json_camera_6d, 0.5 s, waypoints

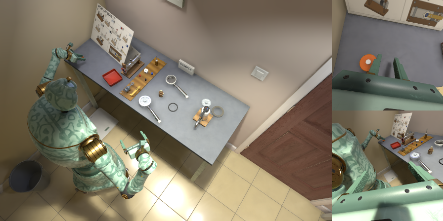R -190 151 1233, -47 -57 67, 88 -38 30, 110. L -669 -425 1778, 52 -7 85, 64 70 -33, 34. Base. Camera 1456, 3 -46 -89
{"right": {"position": [-0.190, 0.151, 1.233], "rotation": [-0.084, -0.733, -0.675, 0.877, -0.376, 0.300], "gripper": 0.110}, "left": {"position": [-0.669, -0.425, 1.778], "rotation": [0.575, -0.713, -0.402, 0.636, 0.698, -0.330], "gripper": 0.034}, "base": [0.000, 0.000, 0.000]}

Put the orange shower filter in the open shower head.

{"right": {"position": [-0.189, 0.151, 1.233], "rotation": [-0.087, -0.735, -0.673, 0.877, -0.377, 0.298], "gripper": 0.110}, "left": {"position": [-0.704, -0.454, 1.787], "rotation": [0.476, -0.803, -0.359, 0.775, 0.576, -0.261], "gripper": 0.034}, "base": [0.000, 0.000, 0.000]}
